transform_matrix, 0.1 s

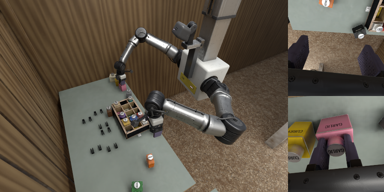R 526 -365 86, 0 0 -100, -22 98 0, 30. L 530 330 335, 0 0 -100, 0 -100 0, 94. Camera 728 714 961, -26 -67 -70, -93 36 0
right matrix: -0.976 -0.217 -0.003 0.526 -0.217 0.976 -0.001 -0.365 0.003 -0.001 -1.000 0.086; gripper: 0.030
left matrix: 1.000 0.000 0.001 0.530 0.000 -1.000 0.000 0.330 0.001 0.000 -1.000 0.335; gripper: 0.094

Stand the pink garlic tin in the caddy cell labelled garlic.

right matrix: -0.976 -0.217 -0.004 0.526 -0.217 0.976 -0.001 -0.365 0.004 -0.001 -1.000 0.105; gripper: 0.000
left matrix: 1.000 0.000 0.000 0.529 0.000 -1.000 0.000 0.330 0.000 0.000 -1.000 0.334
